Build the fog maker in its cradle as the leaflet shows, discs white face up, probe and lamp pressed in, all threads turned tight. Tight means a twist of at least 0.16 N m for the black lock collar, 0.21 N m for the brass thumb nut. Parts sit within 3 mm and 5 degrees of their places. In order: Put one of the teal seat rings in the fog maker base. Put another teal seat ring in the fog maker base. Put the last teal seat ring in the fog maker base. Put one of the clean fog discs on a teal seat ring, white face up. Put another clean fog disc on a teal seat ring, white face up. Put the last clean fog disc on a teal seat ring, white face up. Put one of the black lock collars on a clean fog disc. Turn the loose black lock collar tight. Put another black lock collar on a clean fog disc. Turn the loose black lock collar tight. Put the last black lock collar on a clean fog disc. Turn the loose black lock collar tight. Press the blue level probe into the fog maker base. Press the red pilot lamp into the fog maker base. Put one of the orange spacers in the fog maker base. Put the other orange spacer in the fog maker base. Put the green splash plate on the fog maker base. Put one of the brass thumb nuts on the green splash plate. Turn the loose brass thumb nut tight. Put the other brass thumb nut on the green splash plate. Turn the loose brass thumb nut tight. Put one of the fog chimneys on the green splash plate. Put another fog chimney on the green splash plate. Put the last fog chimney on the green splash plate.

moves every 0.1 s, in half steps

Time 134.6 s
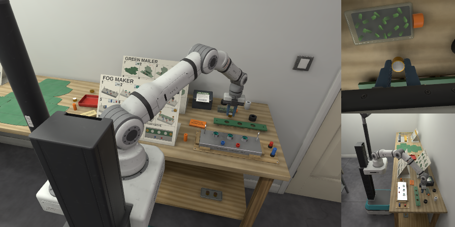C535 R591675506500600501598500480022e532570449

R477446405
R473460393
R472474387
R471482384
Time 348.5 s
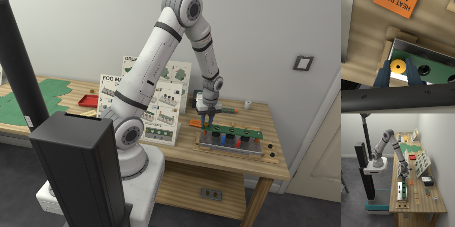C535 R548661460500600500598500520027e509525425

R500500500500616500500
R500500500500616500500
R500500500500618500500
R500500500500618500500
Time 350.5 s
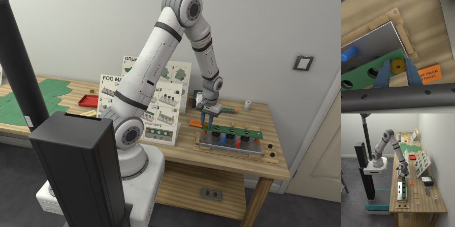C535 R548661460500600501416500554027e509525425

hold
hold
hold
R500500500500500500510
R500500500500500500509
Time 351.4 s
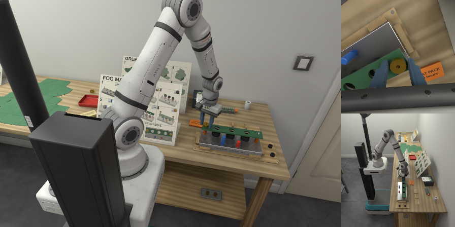C535 R548661460500600501417500556036e509525425

R500498500500404500500
R500498500500392500500
R500500500500390500500
R500500500500390500500
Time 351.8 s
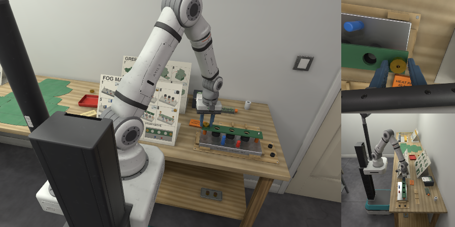C535 R548661460501600501401501490036e509525425

R500500500500390500500
R499500498500390500500
R499500498500390500500
R500500500500390500500
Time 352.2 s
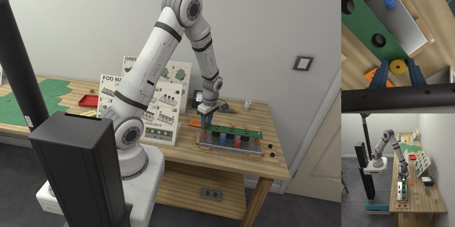C535 R548661460501600501428501430036e509525424

R500500500500390500500
R500500500498390501500
R500500500498390501500
R500498500500390500500
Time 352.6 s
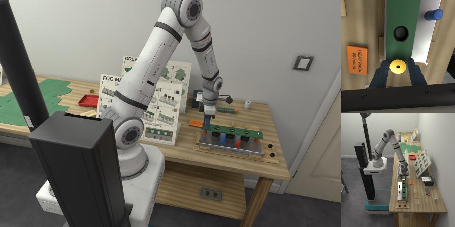C535 R548661460500600500506500400036e509525425

R500498500500390500500
R500500500500390500500
R500500500500390500500
R500500500500390500500
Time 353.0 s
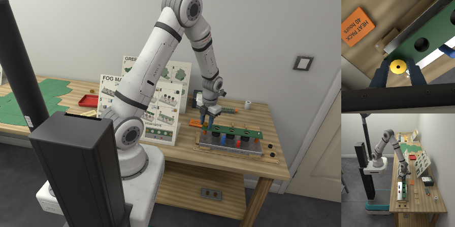C535 R548661460501600501574500432036e509525425

R500500500500390500500
R500500500500390500500
R500500500500390500500
R500498500500390500500
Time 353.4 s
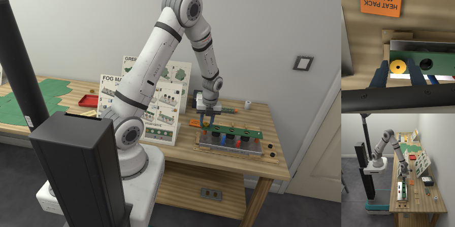C535 R548661460500600501600500493036e509525425

R499500498500390500500
R500500500500390500500
R500500500500404500500
R500500500500432500500
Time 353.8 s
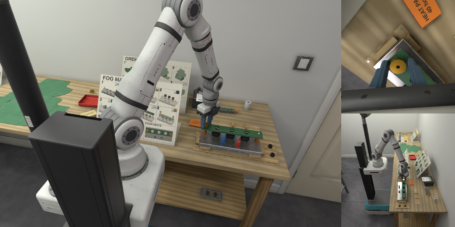C535 R548661460500600501573499569036e509525425

R500500500500464500500
R500500500500486500500
hold
hold
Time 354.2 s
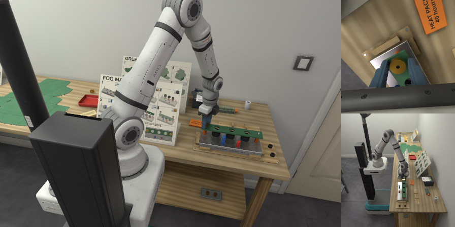C535 R548661460500600501560499580036e509525425

R500498500500500500464
hold
hold
R500500500
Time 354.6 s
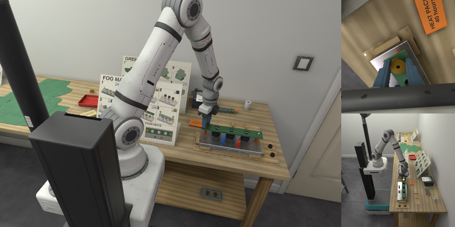C535 R548661460500600501560500580027e509525425

hold
hold
R500500500500524500500
R500500500500564500500
R500500500500598500500
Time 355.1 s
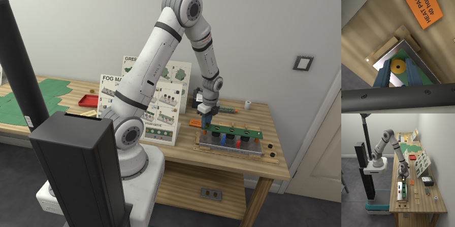C535 R548661460500600501574500567027e509525425

R500500500500610500500
R500500500500612500500
R500500500500612500500
R500500500500612500500
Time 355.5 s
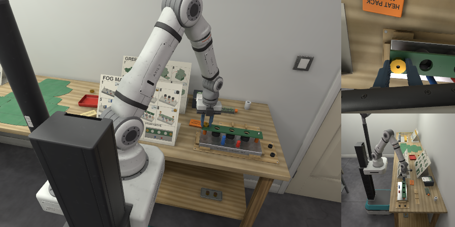C535 R548661460500600501599500487027e509525425

R500500500500612500500
R500500500498612501500
R500500500498612501500
R500500500500612500500
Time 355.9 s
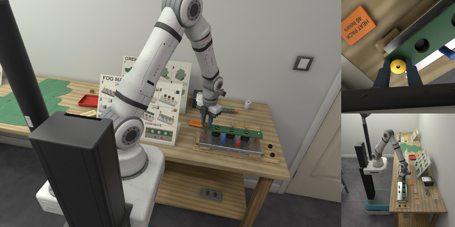C535 R548661460500600501562500421027e509525425

R500500500500612500500
R500500500500612500500
R500500500500612500500
R500500500500612500500
